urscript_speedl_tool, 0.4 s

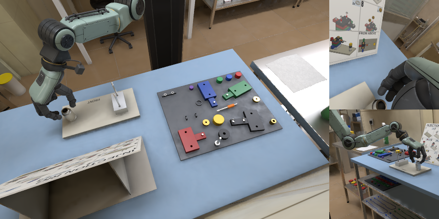R -389 516 333, 0 100 0, -72 0 -69, 41, tips 19 26 148, 31 86 150, 8 86 150, -13 48 79. Base. Camera 600, -4 85 53, 100 4 0

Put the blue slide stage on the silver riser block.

speedl(in_tool([0.035, -0.056, -0.139, 0.00, -0.01, -0.59]), a=5)
rq_move(114)
set_thumb([0.000, -0.021, 0.000])
set_index([0.000, 0.019, 0.000])
set_middle([0.000, 0.022, 0.000])
set_ring([0.000, 0.000, 0.000])
set_base([0.000, 0.000, 0.000])
